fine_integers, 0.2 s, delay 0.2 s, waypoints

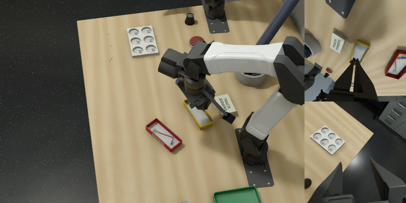R 312 -345 119, 58 33 -74, 74 -60 31, 75. L 183 166 69, -13 -36 -92, 88 39 -27, 7. Camera 420 1035 1223, -6 -62 -78, -99 11 -1
31169,-34478,11946,-25617,-14032,-11281,7500,18327,16565,6932,15860,25487,-5809,660

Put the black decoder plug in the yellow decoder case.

31173,-34472,11949,-25614,-14037,-11281,7500,18380,17062,5432,15723,25684,-5714,391
